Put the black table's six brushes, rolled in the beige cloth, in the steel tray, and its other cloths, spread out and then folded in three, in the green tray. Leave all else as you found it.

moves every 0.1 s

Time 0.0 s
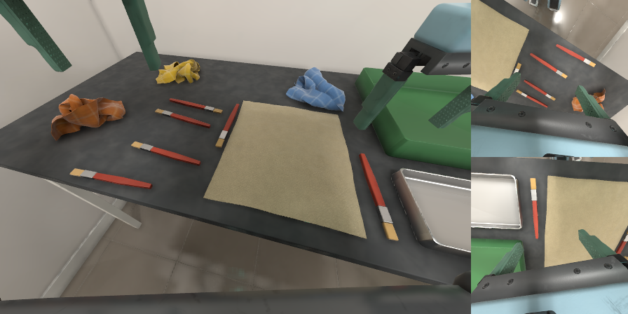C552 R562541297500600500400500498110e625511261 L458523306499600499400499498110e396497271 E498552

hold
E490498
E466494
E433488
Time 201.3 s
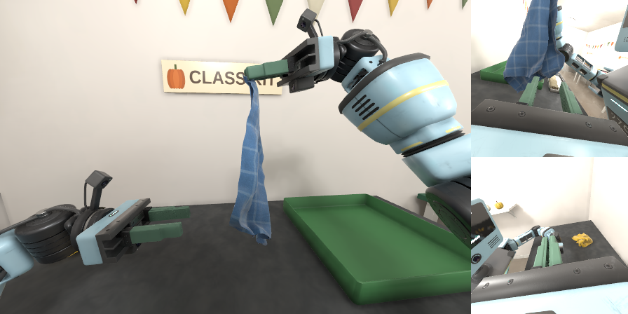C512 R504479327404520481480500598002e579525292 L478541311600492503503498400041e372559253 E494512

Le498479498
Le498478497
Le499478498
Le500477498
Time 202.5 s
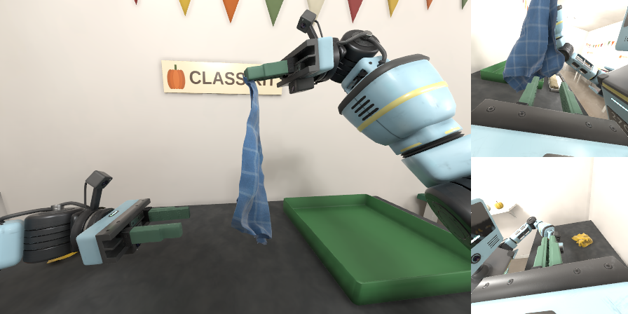C512 R504480328404520481480500598002e579525292 L478541311600492503503498400041e374535251 E494512

hold
hold
L503500498
L506499497
L511498495501501500500
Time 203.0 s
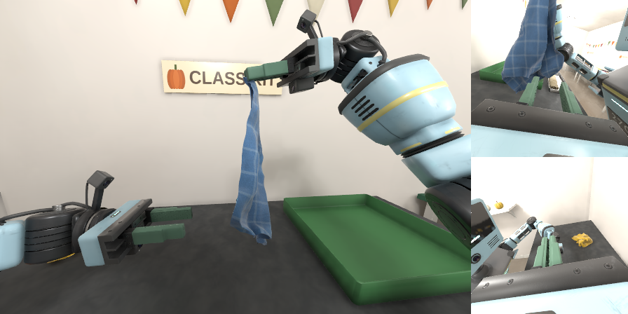C512 R504480328404520481480500598002e579526292 L480541310600492503503499400041e374535252 E494512

L515498492501502500500
L517498491501502500500
L518498492
L518499494501501501500
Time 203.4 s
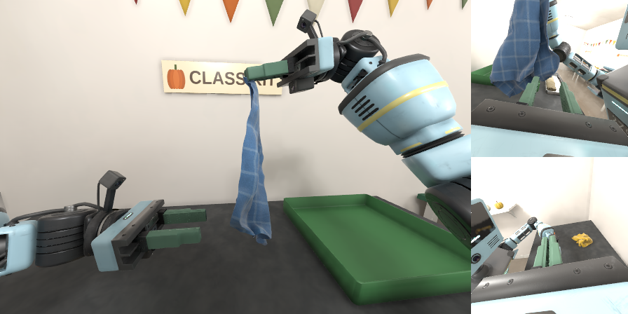C512 R504480328404520481480500598002e579525292 L487540307600493500500500400041e376535254 E494512

L517498495
L516499497e507497507
L516500499e509498509
L517499500e509498509
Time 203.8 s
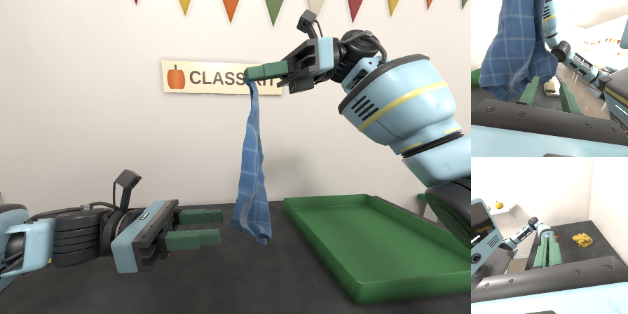C512 R504480328404520481480500598002e579525292 L495540306600493500500500400041e379534258 E494512

L517500500
L516500500
L514500500
L510499500
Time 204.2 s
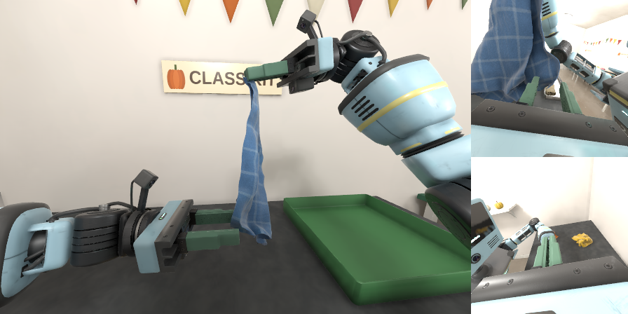C512 R504480328404520481480500598002e579526292 L501540306600493500500500400041e383535262 E494512

L507499500
L503500500
hold
hold
L500500500500500500460
